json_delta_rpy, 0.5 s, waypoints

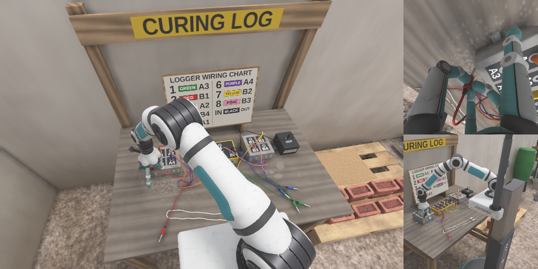R 553 327 109, -10 -1 -100, 9 -100 1, 9, tips 0 -14 131, 97 -31 142, 6 8 130, -7 11 131, -93 -30 144. Base. Camera 19 176 976, 63 -12 -76, -18 -98 0

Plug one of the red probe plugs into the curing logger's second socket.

{"arm": {"position": {"x": 8.8, "y": -29.6, "z": 77.7}, "rotation": {"roll": -0.7, "pitch": 0.6, "yaw": 5.6}, "grip": 0.00, "thumb": {"thumb_x": 0.0, "thumb_y": 4.0, "thumb_z": -2.0}, "index": {"index_x": 3.1, "index_y": -1.0, "index_z": -2.3}, "middle": {"middle_x": -1.0, "middle_y": 0.0, "middle_z": -0.1}, "ring": {"ring_x": 1.0, "ring_y": -3.0, "ring_z": -0.9}, "little": {"little_x": 1.7, "little_y": 0.1, "little_z": 0.1}}, "base": {"forward": 0.0, "left": -0.1, "turn_left": 0.0}}
